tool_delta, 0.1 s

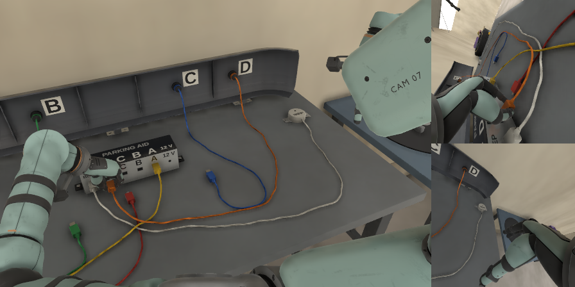R 284 365 600, 0 100 0, 35 0 94, 81, tips 13 -10 103, 18 89 104, 3 90 105. L -264 578 600, -12 95 29, -92 1 -40, 5, tips 13 -27 104, 14 -51 105, 6 -38 53. Camera 619, -1 60 80, 100 2 0

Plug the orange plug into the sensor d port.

R500500500 L499500500499500499495t502484495i502516494m500500500
